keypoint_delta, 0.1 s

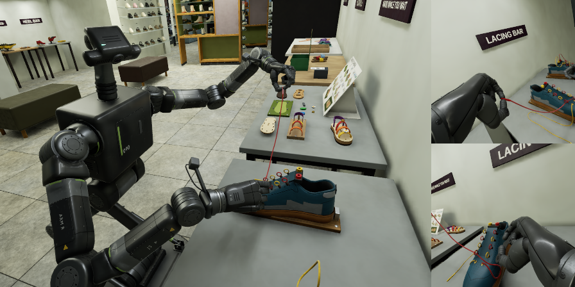R 92 459 575, 49 51 70, 86 -41 -31, 5, tips 18 32 107, 18 61 108, 6 44 74, -10 40 66, -21 39 59. L 240 296 929, 9 80 -60, -57 53 62, 0, tips 17 -38 106, 19 -52 107, 7 -45 63, -10 -43 56, -22 -42 51. Base. Camera 607, -3 47 88, 100 6 0

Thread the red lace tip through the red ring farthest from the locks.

R500500500496502502504498499t500501500i500500500m500500500r500499499l500500500 L510446533515513522516508513t501493497i501507496m500500500r500500500l500500500 B500500500
